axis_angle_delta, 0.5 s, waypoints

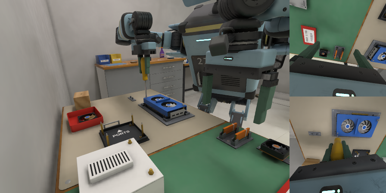R 425 -215 175, 2 0 -100, 6 100 0, 27. L 571 173 138, 0 -1 -100, -35 -94 0, 110. Base. Camera 912 239 274, -69 -65 -32, -67 74 -6

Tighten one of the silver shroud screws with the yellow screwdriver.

right position: 0.0 -0.1 -0.2; rotation: 0.00 0.00 -1.00 57.9; gripper: 0.0
left position: 0.0 0.0 0.0
base: 0.0 0.0 0.0
